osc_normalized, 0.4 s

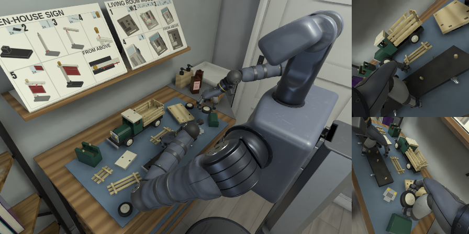R 429 -270 147, 0 0 -100, 82 57 0, 47, tips 16 18 124, 25 80 125, 6 81 125, -10 43 56, -22 42 51. L 432 3 47, 0 0 -100, -100 -3 0, 89, tips 15 6 124, 24 -99 126, 6 -99 125, -10 -40 66, -22 -39 60. Base. Camera -21 541 820, 49 -60 -63, -75 -66 5

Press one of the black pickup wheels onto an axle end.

[0.000, 0.000, 0.000, 0.000, 0.000, 0.000, 0.32, 0.000, 0.000, 0.000, 0.000, 0.000, 0.000, 0.000, 0.000, 0.000, 0.000, 0.000, 0.000, 0.000, 0.000, 0.000, -0.001, -0.002, -0.116, 0.000, 0.000, 0.000, -0.67, 0.000, -0.023, 0.000, 0.003, 0.020, 0.001, 0.000, 0.021, 0.000, 0.000, -0.006, 0.002, 0.000, 0.000, 0.000, 0.000, 0.000, 0.000]
